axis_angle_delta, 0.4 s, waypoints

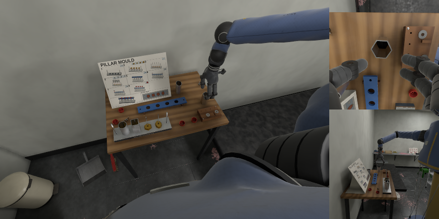R 605 -508 124, 1 1 -100, -98 18 -1, 64, tips 0 -43 170, 15 43 172, -15 43 172. Head -22 53. Camera 123 -38 785, 55 -22 -81, -38 -92 0

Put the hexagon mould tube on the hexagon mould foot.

position: 0.7 -2.3 -1.8; rotation: -0.78 -0.28 -0.56 0.8; gripper: 6.5; thumb: 0.0 -0.1 0.0; index: 0.0 0.0 0.0; middle: 0.0 0.0 0.0
